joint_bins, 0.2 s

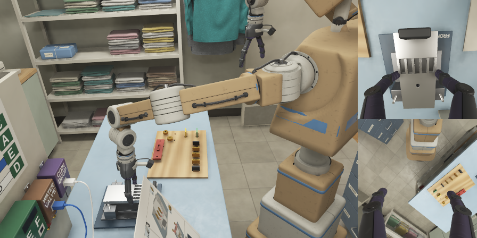R joints 133 -2 -99 85 -84 43 86, 343 -50 393, 0 0 -100, 0 100 0, 126, tips 0 -74 146, 0 74 147. L joints 84 62 -112 59 -64 11 49, 364 584 72, 0 0 -100, -75 67 0, 73, tips 0 45 146, 0 -45 146. Torso joints 573. Base. Camera -311 919 780, 66 -56 -50, -67 -74 -5

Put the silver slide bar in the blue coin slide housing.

128 128 128 128 128 128 128 255 128 128 128 128 128 128 127 127 128 126 129 129 128 118 128 128 128 128 128 128 128 128 128 128
